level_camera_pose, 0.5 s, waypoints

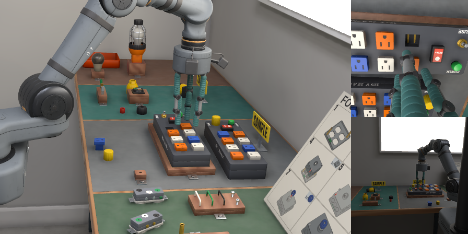R 70 525 1420, 0 100 0, -85 0 53, 40. Base. Camera 1425, 3 34 94, 100 -7 0
R517631605500600500415500553040 B500500500

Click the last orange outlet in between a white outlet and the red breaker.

R517632605500600500415500552008 B500499500
